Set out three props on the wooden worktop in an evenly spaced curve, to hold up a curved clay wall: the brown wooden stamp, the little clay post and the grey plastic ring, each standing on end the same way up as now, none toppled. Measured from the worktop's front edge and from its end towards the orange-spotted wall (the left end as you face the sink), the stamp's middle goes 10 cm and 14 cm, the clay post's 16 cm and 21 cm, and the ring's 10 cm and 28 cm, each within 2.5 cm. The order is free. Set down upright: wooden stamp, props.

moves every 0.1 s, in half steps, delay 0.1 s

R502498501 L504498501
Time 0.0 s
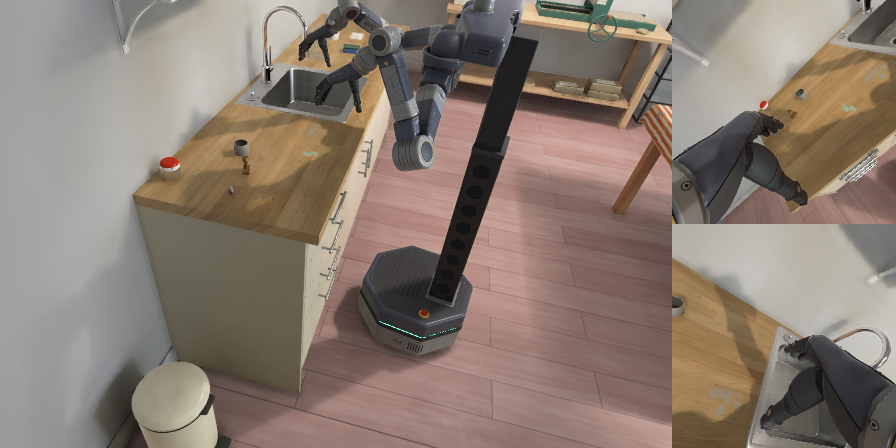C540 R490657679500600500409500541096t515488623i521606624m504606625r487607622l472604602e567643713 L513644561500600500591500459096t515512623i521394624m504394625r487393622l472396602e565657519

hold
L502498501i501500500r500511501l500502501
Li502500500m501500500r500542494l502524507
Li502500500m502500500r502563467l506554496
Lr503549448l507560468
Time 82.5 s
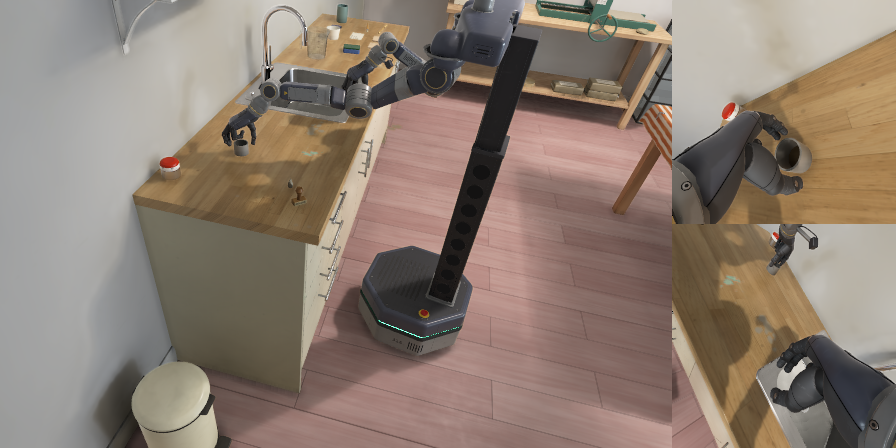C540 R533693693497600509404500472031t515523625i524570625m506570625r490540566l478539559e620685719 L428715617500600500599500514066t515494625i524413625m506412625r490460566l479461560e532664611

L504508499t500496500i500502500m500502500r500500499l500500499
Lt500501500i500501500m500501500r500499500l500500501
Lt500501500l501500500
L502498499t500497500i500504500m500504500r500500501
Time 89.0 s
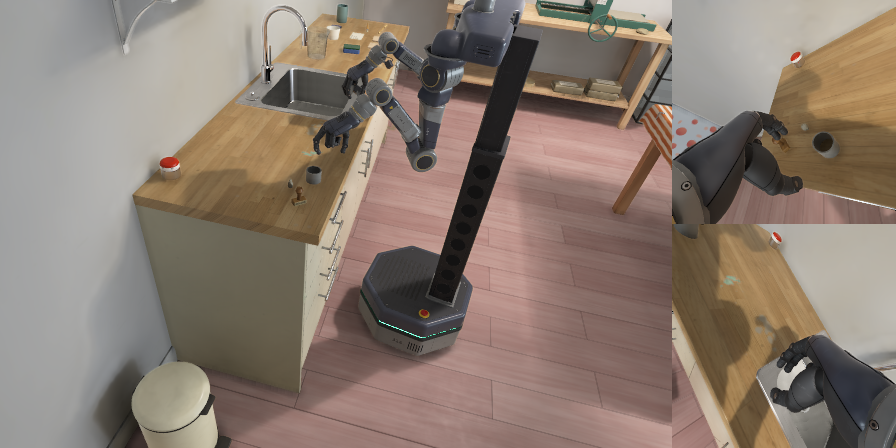C540 R533693693497600509404500472031t515523625i524570625m506570625r490540566l478539559e619685719 L509688570490599497596510528069t515495624i524411625m506412625r491460566l479461559e588698588

hold
hold
hold
R502500499
L502500499
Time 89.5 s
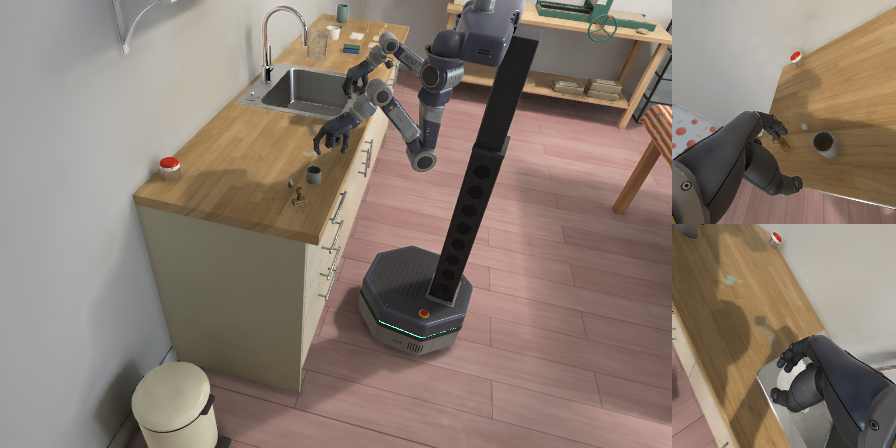C540 R533693693497600509404500472031t515523625i524570625m506570625r490540566l478539559e620685719 L509688570490599497596510528069t515495624i524411625m506412625r491460566l479461559e588698588

hold
hold
hold
hold
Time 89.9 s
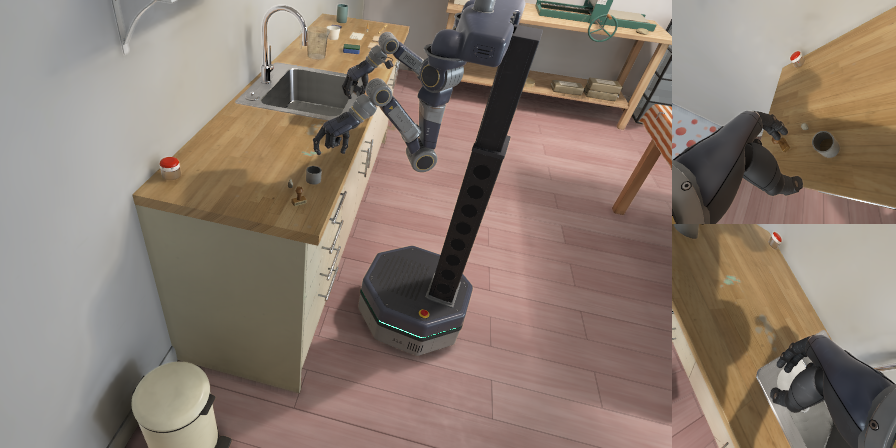C540 R533693693497600509404500472031t515523625i524570625m506570625r490540566l478539559e620685719 L509688570490599497596510528069t515495624i524411625m506412625r491460566l479461559e588698588

done
